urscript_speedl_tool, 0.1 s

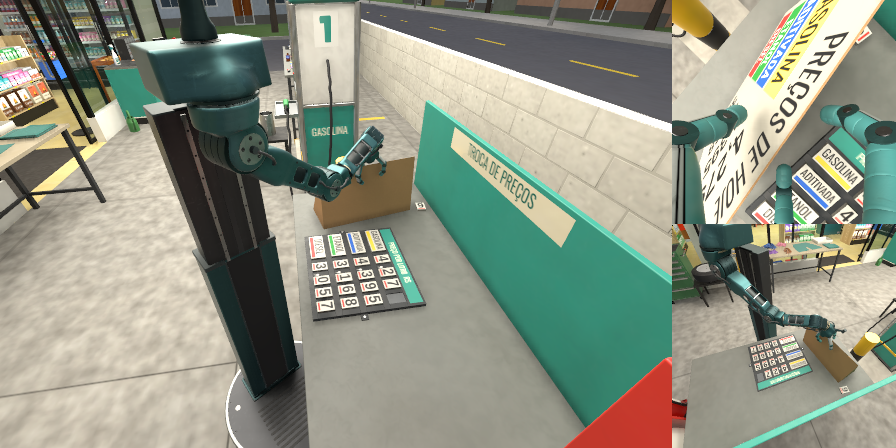R 118 605 1143, 15 94 30, 39 22 -89, 83, tips 0 -50 152, 43 25 152, -43 25 152. Base. Camera 819, -1 60 80, 100 2 0

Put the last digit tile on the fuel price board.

speedl(in_tool([-0.004, -0.004, -0.060, 0.00, 0.00, 0.00]), a=5)
rq_move(109)
set_thumb([0.000, 0.000, 0.000])
set_index([0.000, 0.000, 0.000])
set_middle([0.000, 0.000, 0.000])
set_base([0.000, 0.000, 0.00])
